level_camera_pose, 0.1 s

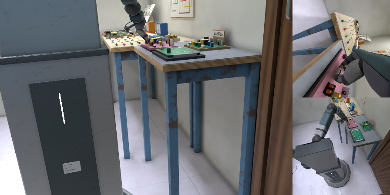R 5 157 1480, 52 84 11, -23 1 97, 12, tips 15 27 124, 15 64 125, 6 45 63. Base. Camera 993, -2 31 95, 100 6 0
R501539620552584511477501597012t500500500i500500500m500500500 B500500500

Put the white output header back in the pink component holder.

R501539620552584511477502597000t502519494i503482494
